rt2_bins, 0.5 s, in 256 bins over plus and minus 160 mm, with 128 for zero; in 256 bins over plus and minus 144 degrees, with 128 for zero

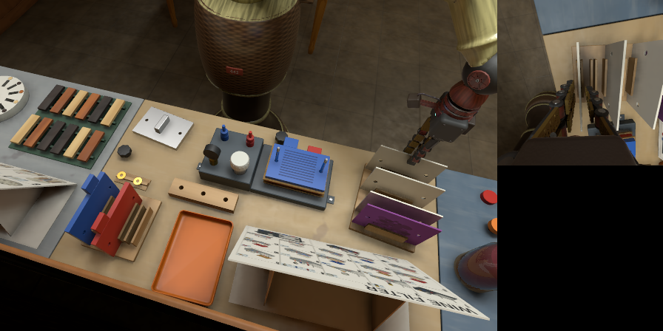R 485 556 139, 0 1 -100, 99 -15 0, 19. Base. Camera 983 227 785, -49 -10 -87, -23 97 2

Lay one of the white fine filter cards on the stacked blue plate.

0 128 128 127 128 128 128 255 128 128 128
